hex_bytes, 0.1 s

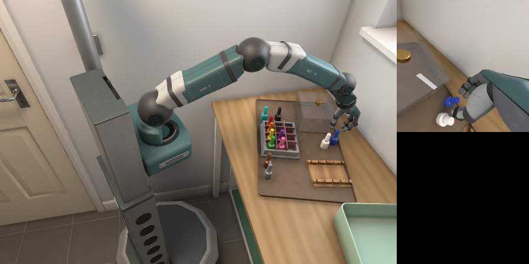R 538 804 815, -20 98 -3, 97 21 14, 34, tips 15 22 124, 22 72 125, 4 71 125. Base. Camera 908, -2 71 70, 100 2 0

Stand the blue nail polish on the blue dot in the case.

800800800800800800A4F800800800800800800800800800800800800
